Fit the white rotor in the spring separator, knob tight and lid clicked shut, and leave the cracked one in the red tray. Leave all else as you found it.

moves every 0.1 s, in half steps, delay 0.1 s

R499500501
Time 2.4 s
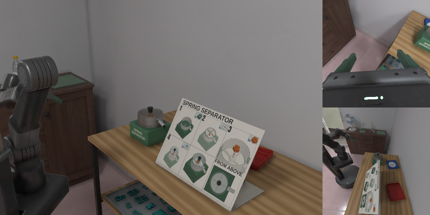C522 R377645626535562570594480471110e408578517

R517500505500506500500
R547498509501514501500
R560496510504518501500
R541496506503512500500
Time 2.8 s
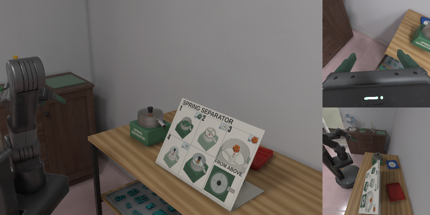C522 R385645627540561568591482463110e395577509

hold
hold
hold
hold
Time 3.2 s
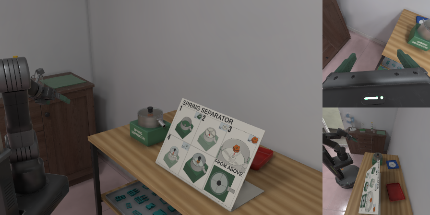C522 R387644627541561568590481461110e392576508

hold
hold
R499502504
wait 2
R500500500
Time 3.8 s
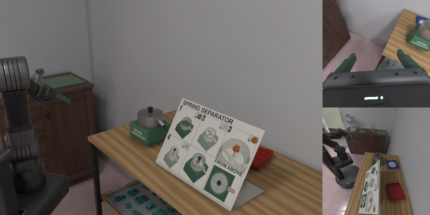C522 R387645627541561568590481461110e391576509

R499500504500502500500
R489500528501508501500
R481502557501516501500
R482504582503522503500
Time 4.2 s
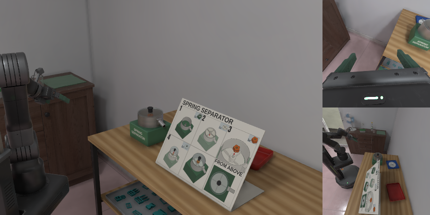C522 R385645633545561565588482456110e387570518

R496504593503526503500
R537500577504530501500
R579496551506532503460
R604492520506532503460
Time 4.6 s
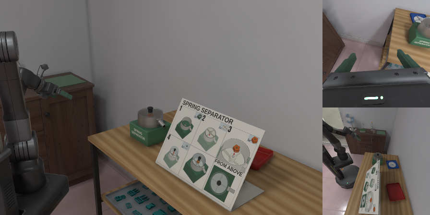C522 R392645649557560556577485437110e371561541

R612492497506534503460
R614490485506536500500
R616490481506536500465
R616492481506536500500
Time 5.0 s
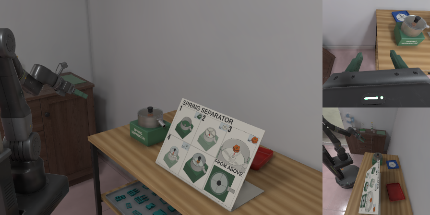C522 R416644648568560542559490420060e365560548

R613492481506536500500
R613492481506536500500
R613490481506536500500
R611490483506534500500
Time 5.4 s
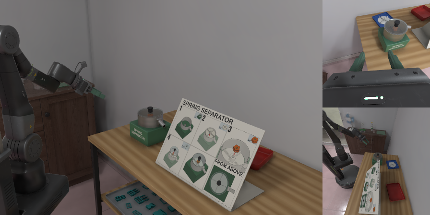C522 R440642644576559525536494407060e365559560

R611492483504534499500
R610492481504534499500
R610492481504532499500
R606498483506530497500
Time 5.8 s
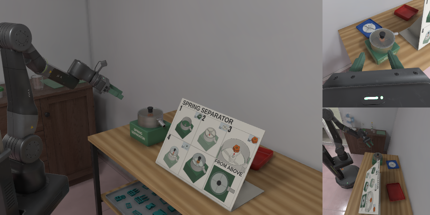C522 R464641641580559508513497401060e373559573

R599508484506526497500
R576518487504520499500
R551520491501516499500
R523512494
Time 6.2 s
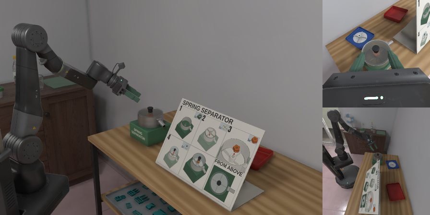C522 R481645639581558497496500400060e383562583

R506502497
hold
R499498499
hold
